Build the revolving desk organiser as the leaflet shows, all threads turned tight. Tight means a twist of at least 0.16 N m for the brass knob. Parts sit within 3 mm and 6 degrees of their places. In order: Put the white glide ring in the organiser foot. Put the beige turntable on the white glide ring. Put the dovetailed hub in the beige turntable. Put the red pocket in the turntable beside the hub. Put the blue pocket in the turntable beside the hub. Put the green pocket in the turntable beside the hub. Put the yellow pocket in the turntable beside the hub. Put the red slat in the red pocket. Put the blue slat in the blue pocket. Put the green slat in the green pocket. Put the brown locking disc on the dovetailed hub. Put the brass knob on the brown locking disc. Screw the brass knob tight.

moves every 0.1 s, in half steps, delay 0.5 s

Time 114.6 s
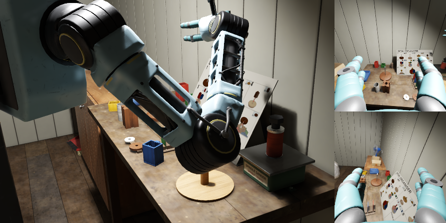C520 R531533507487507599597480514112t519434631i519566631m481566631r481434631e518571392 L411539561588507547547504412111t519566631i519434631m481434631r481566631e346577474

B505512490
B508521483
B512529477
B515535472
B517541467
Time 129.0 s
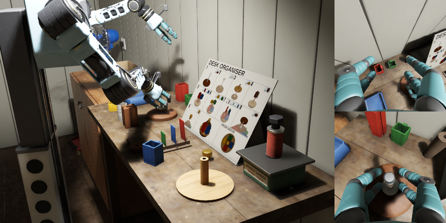C520 R492630623540574554580500441034t519475631i519525631m481526631r481474631e462578518 L506562658568573500500500400065t519541631i519459631m481459631r481541631e397541676

Rt500494500i500506500m500499499r500502499
Rt500486500i500514500m500509499r500492499
R499496496m500511499r500489499
R496480487500502500500m500512500r500488500
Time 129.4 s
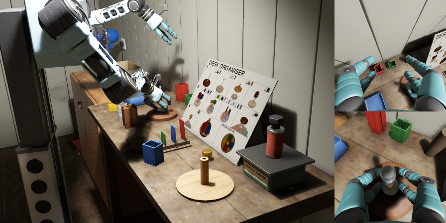C520 R492632623540574554581500441034t519475631i519525631m481525631r481474631e461578518 L506562657568573500500500400065t519541631i519459631m481459631r481541631e397541676

R494460473500504500500
R485448438500512500500r500495500
R477444403500518500500e501522414
R473444375500524500500e496524397
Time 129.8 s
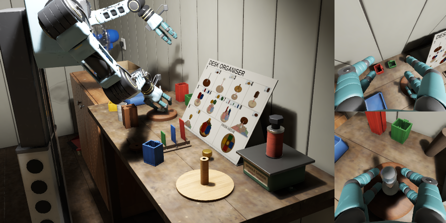C520 R492632624540574554581500441054t519464631i519535631m481531631r481470631e462578518 L506562658568573500500499400065t519541631i519459631m481459631r481541631e397541676

R475444361498526501500e490518392
R482450357498528501500e485512394
R490454355498528501500e482504393
R497462352498530501500e480496391
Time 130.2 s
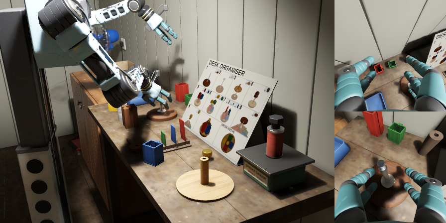C520 R490625617542574553578500437061t519461631i519538631m481539631r481462631e462579513 L506562658568573499500499400065t519541631i519459631m481459631r481541631e397541676

R503468351498530501500e477486390
R513474350498532499500e477476390
R521480349498532499500e477466388
R528486350496532501500e477454388
